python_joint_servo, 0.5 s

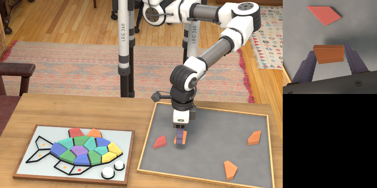R joints -63 101 98 108 82 80 50, 711 86 64, 0 1 -100, -100 6 1, 53. Torso joints 666. Base. Camera 1680 18 946, -80 -5 -60, -6 100 0
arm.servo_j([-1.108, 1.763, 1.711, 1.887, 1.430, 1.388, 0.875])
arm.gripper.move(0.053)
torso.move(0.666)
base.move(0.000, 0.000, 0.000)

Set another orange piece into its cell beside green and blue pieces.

arm.servo_j([-0.784, 1.789, 1.723, 1.742, 1.379, 1.393, 0.246])
arm.gripper.move(0.045)
